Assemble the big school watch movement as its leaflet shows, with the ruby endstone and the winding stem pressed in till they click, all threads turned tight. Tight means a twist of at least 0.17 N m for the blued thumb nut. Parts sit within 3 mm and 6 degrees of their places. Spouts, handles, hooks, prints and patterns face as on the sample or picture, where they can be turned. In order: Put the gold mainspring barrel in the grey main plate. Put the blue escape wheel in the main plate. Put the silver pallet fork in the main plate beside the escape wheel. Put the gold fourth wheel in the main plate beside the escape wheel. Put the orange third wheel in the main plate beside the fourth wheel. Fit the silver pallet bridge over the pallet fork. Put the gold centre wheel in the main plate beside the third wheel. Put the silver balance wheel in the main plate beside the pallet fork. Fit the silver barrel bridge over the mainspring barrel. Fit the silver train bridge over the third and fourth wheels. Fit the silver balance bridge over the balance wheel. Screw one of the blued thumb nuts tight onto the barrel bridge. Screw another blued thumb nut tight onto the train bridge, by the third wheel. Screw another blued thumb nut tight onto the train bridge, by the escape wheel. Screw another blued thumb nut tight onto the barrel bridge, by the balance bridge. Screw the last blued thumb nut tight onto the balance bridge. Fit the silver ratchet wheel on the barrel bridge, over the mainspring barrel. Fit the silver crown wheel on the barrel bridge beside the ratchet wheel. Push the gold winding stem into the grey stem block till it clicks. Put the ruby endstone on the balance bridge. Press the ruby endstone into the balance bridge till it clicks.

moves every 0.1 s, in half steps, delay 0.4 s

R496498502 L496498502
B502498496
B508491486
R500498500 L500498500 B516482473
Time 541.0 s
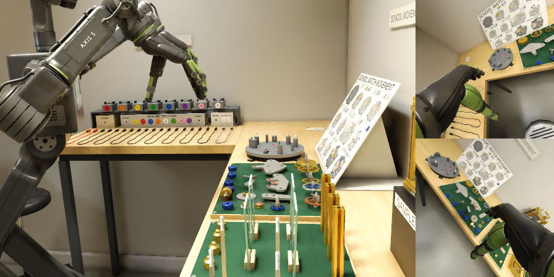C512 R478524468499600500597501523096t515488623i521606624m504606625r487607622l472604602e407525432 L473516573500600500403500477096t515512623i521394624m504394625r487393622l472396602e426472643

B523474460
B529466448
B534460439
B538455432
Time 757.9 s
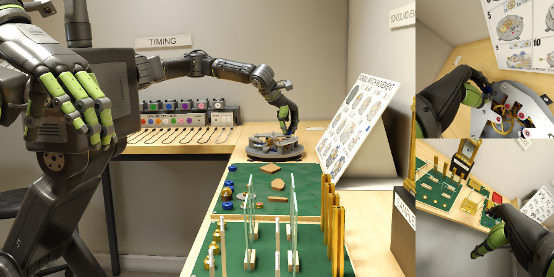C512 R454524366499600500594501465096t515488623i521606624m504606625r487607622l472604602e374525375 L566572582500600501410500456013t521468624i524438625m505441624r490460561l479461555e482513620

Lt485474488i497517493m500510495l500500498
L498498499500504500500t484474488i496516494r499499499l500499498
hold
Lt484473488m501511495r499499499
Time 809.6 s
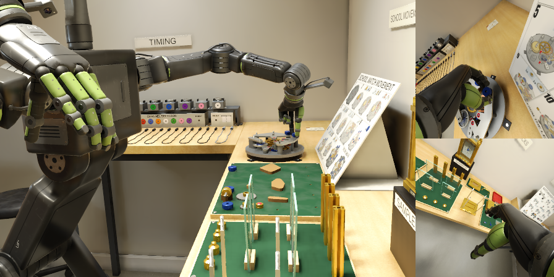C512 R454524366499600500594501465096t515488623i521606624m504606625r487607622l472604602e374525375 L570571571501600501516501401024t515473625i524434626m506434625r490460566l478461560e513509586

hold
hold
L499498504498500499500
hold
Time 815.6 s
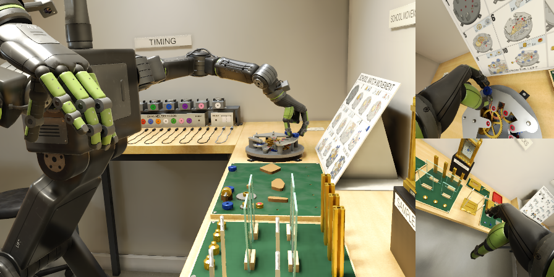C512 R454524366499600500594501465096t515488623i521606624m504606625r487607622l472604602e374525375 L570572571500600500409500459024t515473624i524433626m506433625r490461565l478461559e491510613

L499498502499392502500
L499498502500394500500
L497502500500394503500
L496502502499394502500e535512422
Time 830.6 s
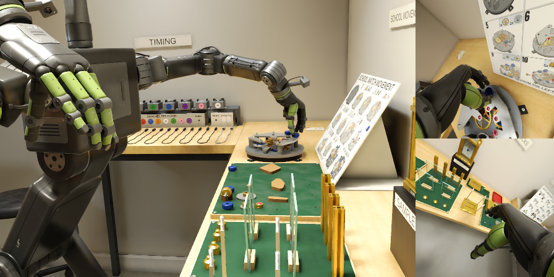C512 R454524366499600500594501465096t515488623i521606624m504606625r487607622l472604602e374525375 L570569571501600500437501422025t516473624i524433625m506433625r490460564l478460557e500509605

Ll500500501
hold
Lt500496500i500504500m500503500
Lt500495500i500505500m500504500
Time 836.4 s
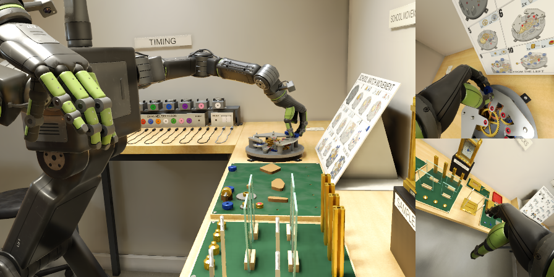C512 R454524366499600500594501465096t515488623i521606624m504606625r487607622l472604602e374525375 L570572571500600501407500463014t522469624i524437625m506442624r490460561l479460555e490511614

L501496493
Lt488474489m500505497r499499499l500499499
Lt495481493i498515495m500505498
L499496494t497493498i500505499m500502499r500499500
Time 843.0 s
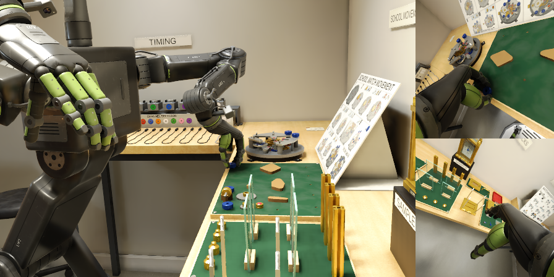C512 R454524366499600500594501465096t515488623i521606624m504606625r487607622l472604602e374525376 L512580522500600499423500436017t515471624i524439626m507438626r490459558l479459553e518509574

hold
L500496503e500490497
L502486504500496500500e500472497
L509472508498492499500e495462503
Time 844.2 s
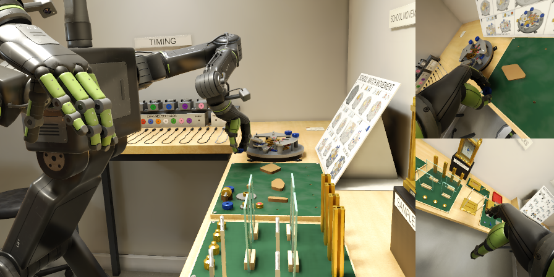C512 R454524366499600500594501465096t515488623i521606624m504606625r487607622l472604602e374525375 L521569529500600500440500420017t515471624i524439625m507438625r489458556l478459551e514497581

L545484537500466500500
L545488537500464500500
L545492537501464498500
L546496535501464498500
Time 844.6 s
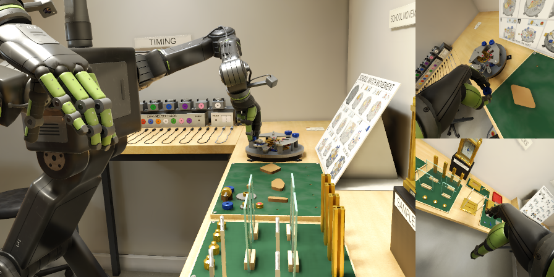C512 R454524366499600500594501465096t515488623i521606624m504606625r487607622l472604602e374525375 L532563536500600500464500407017t515471624i524439625m507438625r489458556l478459551e511493584

L546500535500464500500
L546504535500466500500
L539514531501470498500
L531524525501474498500
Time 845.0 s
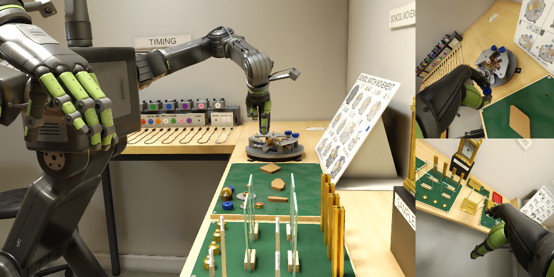C512 R454524366499600500594501465096t515488623i521606624m504606625r487607622l472604602e374525375 L541561543500600500487500401017t515471624i524439625m507438625r489458556l478459551e511493585

L519528515
L507524508498496499500
L500514503
hold
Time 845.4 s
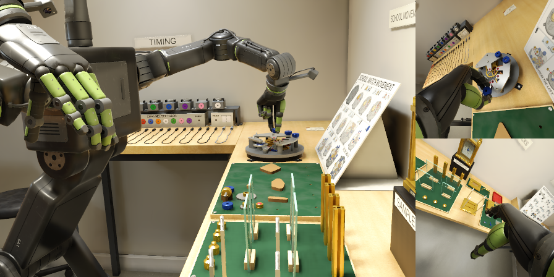C512 R454524366499600500594501465096t515488623i521606624m504606625r487607622l472604602e374525376 L551564550500600501515501401017t515471624i524439625m507438625r489458556l478459551e512497584

L497498500
hold
hold
L500502503
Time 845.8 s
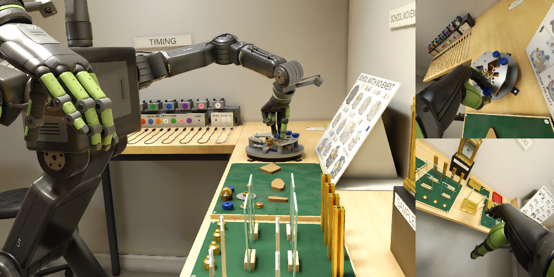C512 R454524366499600500594501465096t515488623i521606624m504606625r487607622l472604602e374525376 L553568551500600500520500402017t515471624i524439625m507438625r489458556l478459551e513499583

L500506503500498500500e502498494
L497508503e503498493
L497506503
L499504502
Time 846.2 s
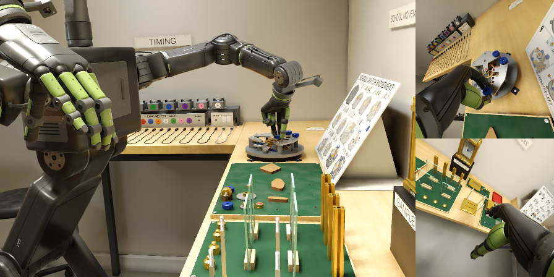C512 R454524366499600500594501465096t515488623i521606624m504606625r487607622l472604602e374525376 L553568551500600500519500402017t515471624i524439625m507438625r489458556l478459551e513499583

hold
hold
L499500502
hold
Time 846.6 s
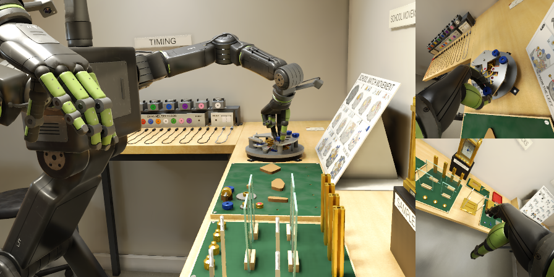C512 R454524366499600500594501465096t515488623i521606624m504606625r487607622l472604602e374525376 L553570551500600500520500402017t515471624i524439625m507438625r489458556l478459551e513499583

L499500502
hold
hold
L499498502
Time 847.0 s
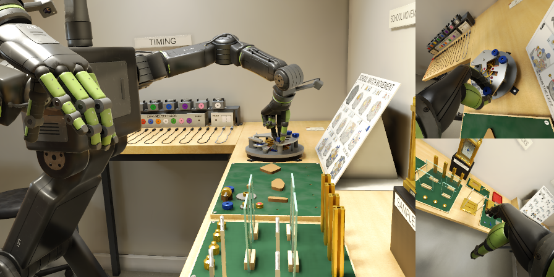C512 R454524366499600500594501465096t515488623i521606624m504606625r487607622l472604602e374525376 L553571551500600500520500402017t515471624i524439625m507438625r489458556l478459551e513499583

L499498502500504500500t502491498m499505498r500499500
L499498502500520500500
L499498502501540498500t502490498
L499498502501570498500t501491498
L499498502500594500500e471488549
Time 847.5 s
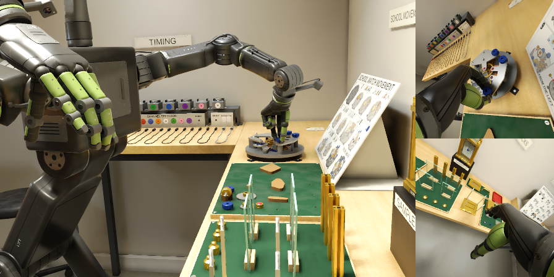C512 R454524366499600500594501465096t515488623i521606624m504606625r487607622l472604602e374525376 L553571551500600500520500402017t515471624i524439625m506438626r489458556l478459551e513499583

L499498502500602500500
L499498502500604500500e453518577
L498498499498604499500t499491497e442538587
L499498502498604499500
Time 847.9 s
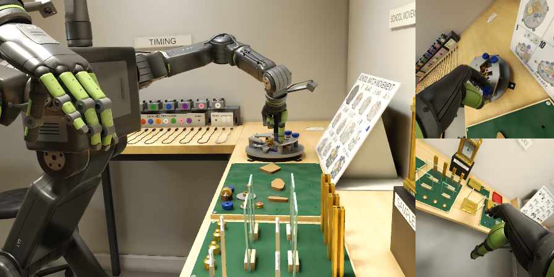C512 R454525366499600500594501465096t515488623i521606624m504606625r487607622l472604602e374525376 L553571551500600501480501402016t517470624i524438626m505439625r490457556l478459551e511498587

L499498502500604500500
L497498500501602498500
L497498500500596497500
L499498502498590499500
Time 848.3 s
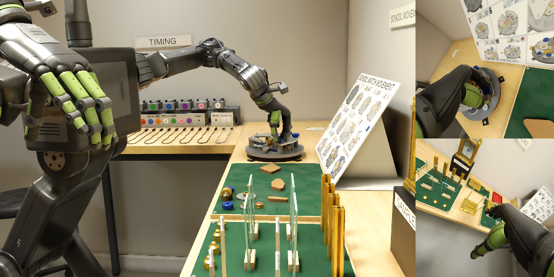C512 R454524366499600500594501465096t515488623i521606624m504606625r487607622l472604602e374525375 L553571551500600500417500445016t517470624i524438626m505438625r490457556l478459551e501501602

L499498502500584500500t498492498
L499498502500578500500
L499498502500574500500
L499498502500572500500
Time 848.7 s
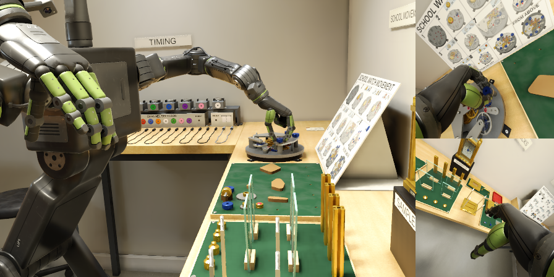C512 R454524366499600500594501465096t515488623i521606624m504606625r487607622l472604602e374525375 L553571551500600501401500515016t516470624i524438625m505438625r490457556l478459551e486509617

L499498502500574500500
L499498502500576500500
L499498502500580500500
L499498502500586500500
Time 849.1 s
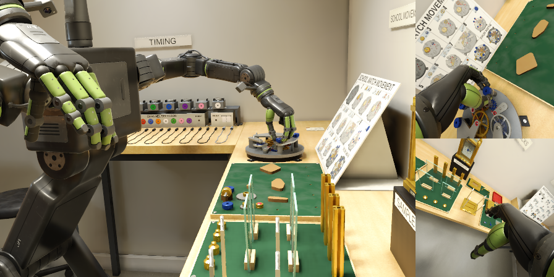C512 R454524366499600500594501465096t515488623i521606624m504606625r487607622l472604602e374525375 L553571551500600501426499567017t516470624i524438625m505438625r490457556l478459551e481512620

L499498502500592500500
L499498502500598500500e569488440
L499498502500604500500
L499498502501604498500
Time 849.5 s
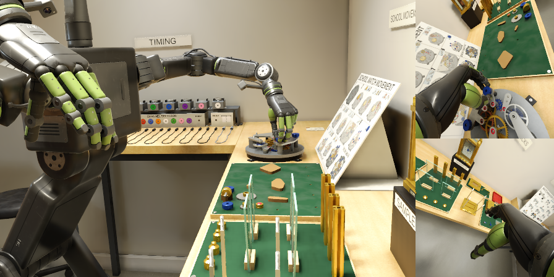C512 R454524366499600500594501465096t515488623i521606624m504606625r487607622l472604602e374525375 L552571551500600501474499597016t516470624i524438626m505438625r490457556l478459551e486510617

L497498500503590500500
L497496500502550501500
hold
hold
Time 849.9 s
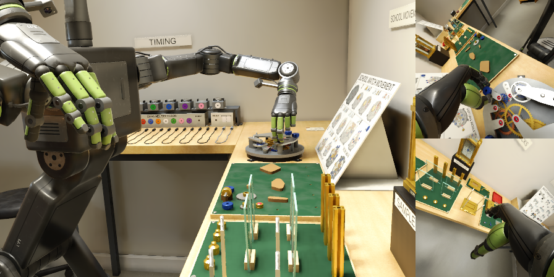C512 R454524366499600500594501465096t515488623i521606624m504606625r487607622l472604602e374525375 L552571552500600500554500584016t516470624i524438626m505438625r490457556l478459551e503509601

hold
L499498502503492500500t498495499i500503499m500502499e499494502
L499498502502476501500t500499500i500501500m500501500
L499496502500444500500t500502500i500498500m500498500
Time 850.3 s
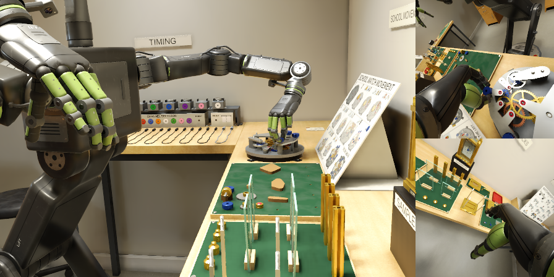C512 R454524366499600500594501465096t515488623i521606624m504606625r487607622l472604602e374525376 L552571552499600500571501570017t516470624i524438625m505439625r490457556l478459551e507509597

L499498502500416500500t501503500i500497500m500497500e450500562
L497498503500406500500
L497498503500406500500
L497498500500408500500t500499500i500498500m500498500r500500503l500501501
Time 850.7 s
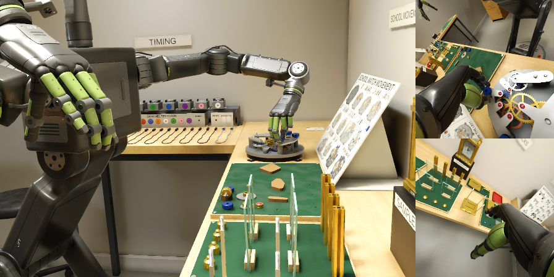C512 R454524366499600500594501465096t515488623i521606624m504606625r487607622l472604602e374525375 L552571551499600501561500579018t515471624i524438626m505438626r490457556l478459551e506509598

L498498499498412499500t499499500l501503503
L498498499498418499500r500502505l501502505
L497498500499424502500m501500500r500501503
L499498502499426502500l500500503
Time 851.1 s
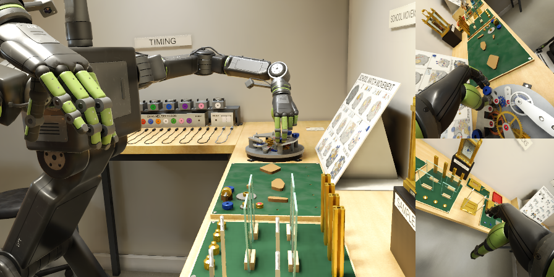C512 R454524366499600500594501465096t515488623i521606624m504606625r487607622l472604602e374525375 L552571552499600502488498599024t516474624i524435626m506435626r490457557l478459551e490510614

L500498500500426500500r500500502
L500498500500426500500l500500502
L500498500500428500500r500500502
L500500500500422500500r500500502l501500502
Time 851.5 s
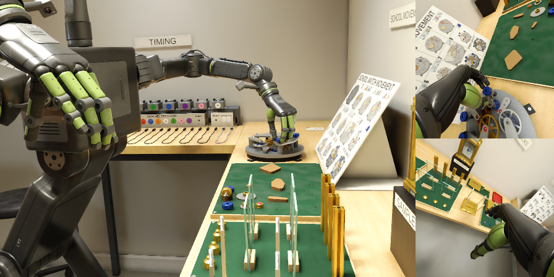C512 R454524366499600500594501465096t515488623i521606624m504606625r487607622l472604602e374525375 L552571551499600501435499576024t515473624i524434626m506434625r490458561l479461556e482512620

L502498501500416500500
L502498501500408500500r500501501l501500502e549478465
L502498501500404500500r500501501l500500501
L502496501500402500500
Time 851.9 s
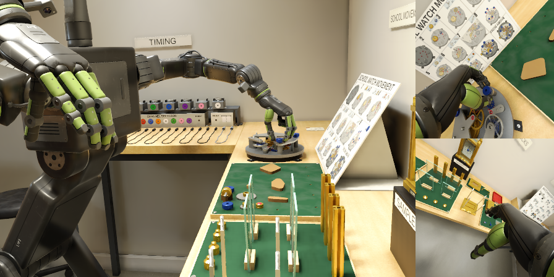C512 R454524366499600500594501465096t515488623i521606624m504606625r487607622l472604602e374525375 L552571551500600501407499537024t515473624i524434626m507434626r490458563l478461558e481512620

L500498500502400501500r500501501
L499500502502398501500e571480421
L499500502502398501500
L499500502500398503500e553490425
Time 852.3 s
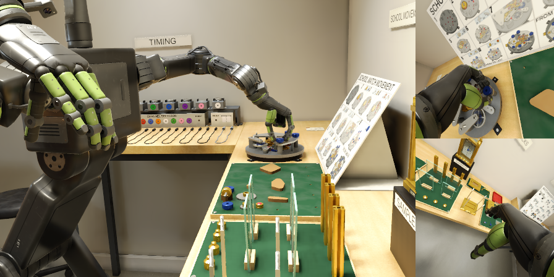C512 R454524366499600500594501465096t515488623i521606624m504606625r487607622l472604602e374525375 L553570551501600500405501470024t515473624i524434626m507434626r490459565l479461559e491508613

L499500502500398503500
L499498502499400502500e534492440
L496500502499400502500e527478442
L499496502500424500500e517470454
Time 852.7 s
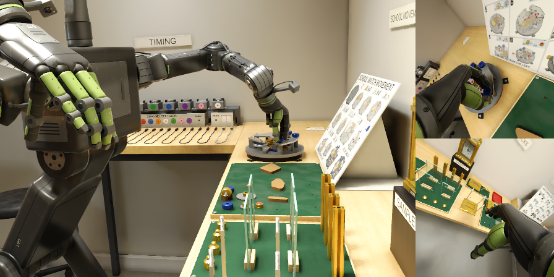C512 R454524366499600500594501465096t515488623i521606624m504606625r487607622l472604602e374525375 L553571551501600500451501413024t515473624i524434626m507434626r490460566l479461559e505505598

L499496502501466498500
hold
hold
Lt500499500i500502500m500502500
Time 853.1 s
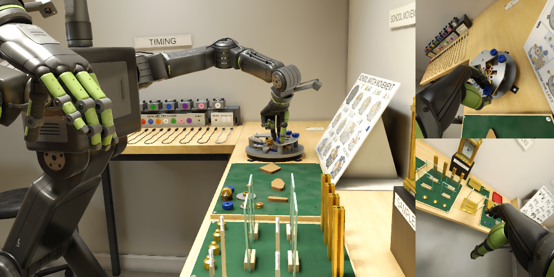C512 R454524366499600500594501465096t515488623i521606624m504606625r487607622l472604602e374525375 L553571551500600501523500403024t515473624i524434626m507434626r490460566l479461559e513502585

Lt500495500i500506500m500506500
L502500501499502502500
L499498502499508502500t499500500i500506500m500506500
L499498502500520500500t500498499i499502499m500502499
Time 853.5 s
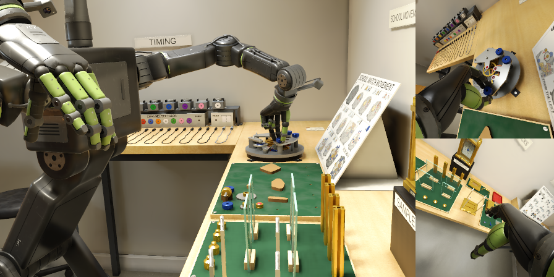C512 R454524366499600500594501465096t515488623i521606624m504606625r487607622l472604602e374525375 L553571551501600501530501405024t515473624i524434626m507434626r490460566l479461559e514500582

L499500502498552499500t501493498i499504498m500503498r500500498l500499499
L499500502498584499500t501488497i498505498m499504497r500500497l501500497
L499498502501600498500l501499497e471488551
L499498502501600498500r500500497
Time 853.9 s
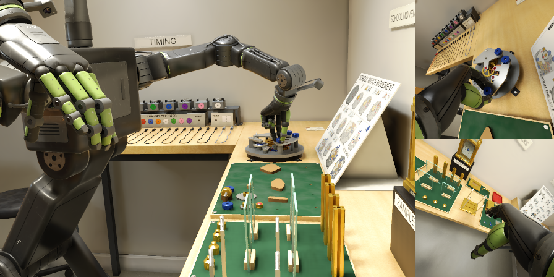C512 R454524366499600500594501465096t515488623i521606624m504606625r487607622l472604602e374525375 L553571551500600501523501403018t515472625i524438626m507439626r490460566l479461559e513500583

L499498502500602500500t500491497r500500497l501499498
L499498502500600500500t500491498i500507498l500500498
L499498502498600499500r500500497l500500498
L499498502498600499500e430542577
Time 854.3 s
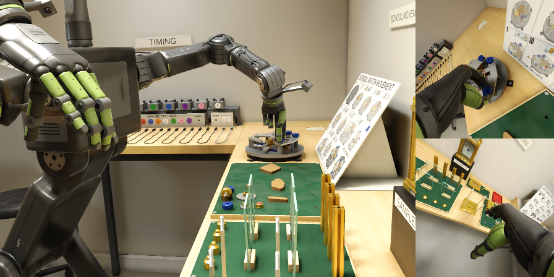C512 R454524366499600500594501465096t515488623i521606624m504606625r487607622l472604602e374525375 L553571551501600501465501406017t516470624i523437626m506439625r490460563l479461557e510499590

L499498502500598500500i499506498r500499497l500499498
L499498502500596500500
L499498502498592499500
L499498502498586499500r500499498l500499498
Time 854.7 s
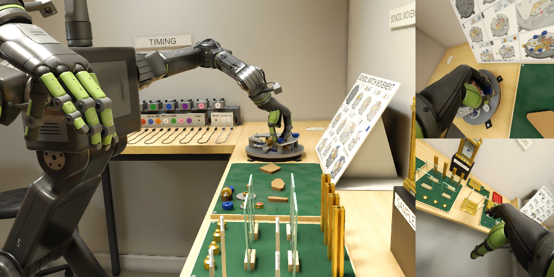C512 R454524366499600500594501465096t515488623i521606624m504606625r487607622l472604602e374525376 L553571551500600500410500456016t515470624i524438626m506438625r490460560l479460554e498502606

L499500502498578499500
L499500502500574500500
L499498502500574500500r500498499
L497498500500574500500
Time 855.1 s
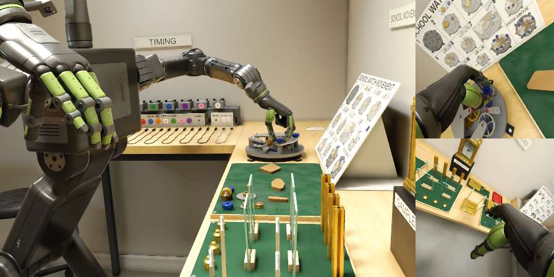C512 R454524366499600500594501465096t515488623i521606624m504606625r487607622l472604602e374525375 L553571552500600500403499524016t515470624i524438625m506438625r490459558l478459553e484510618

L499498502501574498500
L499500502500576497500
L497498500498582499500
L497498500500588500500
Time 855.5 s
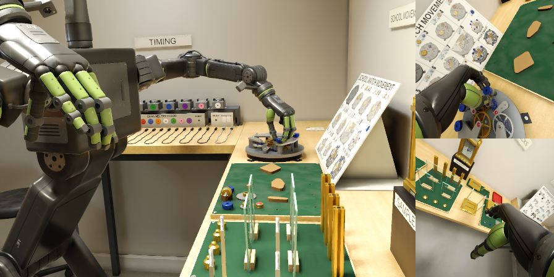C512 R454524366499600500594501465096t515488623i521606624m504606625r487607622l472604602e374525375 L553571552499600501431499572016t515469624i524438625m506438625r490457556l478458551e481512620

L497500500500592500500
L497498500500596500500
L497498500500600500500e567492430
L497498500500602500500
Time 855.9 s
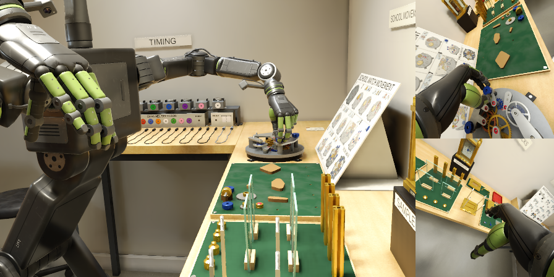C512 R454524366499600500594501465096t515488623i521606624m504606625r487607622l472604602e374525375 L553571552499600501491499600016t515469624i524438625m506438625r490457556l478458551e491510614

L497498500500574500500
L496498502500534500500
hold
hold
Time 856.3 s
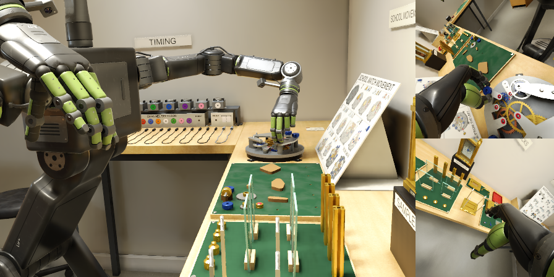C512 R454524366499600500594501465096t515488623i521606624m504606625r487607622l472604602e374525375 L553571552499600501552500585016t515469624i524438625m506438625r490457556l478458551e501509603

L497498503500498500500t500491497m501503499
L499498502500490500500t500496499i499502500m500502500
L499498502500476500500t501500500i500499500m499500500
L497498503501444498500t501502500i500498500m499498500e469494542
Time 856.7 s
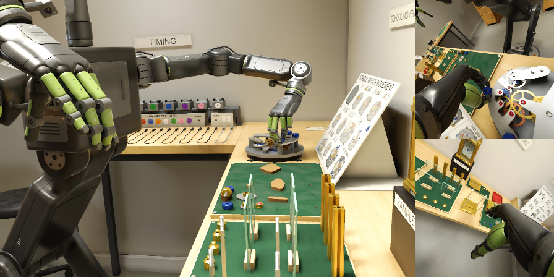C512 R454524366499600500594501465096t515488623i521606624m504606625r487607622l472604602e374525376 L552571551499600501572500570016t515470624i524438625m506439625r490457556l478458551e507509596

L497498503501416498500t501503500i500497499m500497499
L497498503500404500500i500498500
L499498502497404500500t500501500
L500498500497408500500
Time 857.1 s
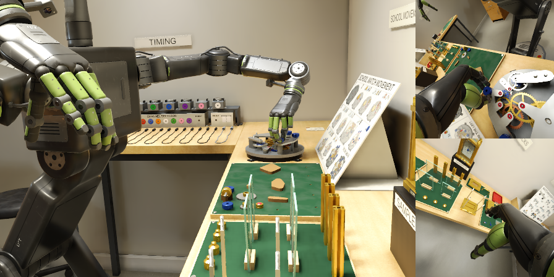C512 R454524366499600500594501465096t515488623i521606624m504606625r487607622l472604602e374525376 L552571551499600501562500579018t514471624i524437626m505438625r490457556l478458551e506510598

L498498499500412500500
L498498499500418500500
L497498500498422499500i500499500m500499501r500502504l500501504
L497496500498426499500l500501503
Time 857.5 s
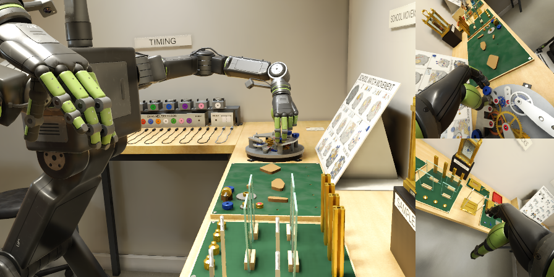C512 R454524366499600500594501465096t515488623i521606624m504606625r487607622l472604602e374525375 L552572552499600501496499600023t515473624i524435625m506435625r490457556l478458551e493510611

L498498499499428502500r500502507l501502506
L500498500499428502500m501500500r500501504l501501503
L502498501500426500500r500500504l500500503
L502498501500422500500i499500500r500500502l500500502e519488487
